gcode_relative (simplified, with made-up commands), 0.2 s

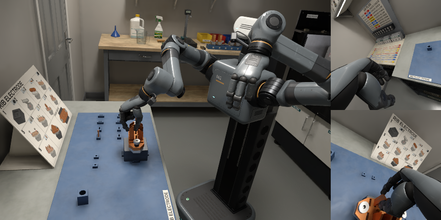R 653 48 159, -7 3 -100, 73 -68 -7, 5, tips 16 31 123, 25 59 125, 6 45 63, -14 43 57. L 474 355 375, -1 0 -100, -88 -47 1, 35, tips 17 -21 124, 26 -72 125, 6 -72 124, -13 -40 67. Base. Camera 991 779 650, -49 -74 -45, -85 51 9

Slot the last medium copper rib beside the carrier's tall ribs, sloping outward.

T1 G91 G1 X-0.3 Y-0.2 Z-1.3 A0.0 B0.0 C0.0 S0.0
T2 G91 G1 X0.0 Y0.0 Z0.0 A0.0 B0.0 C0.0 S34.8
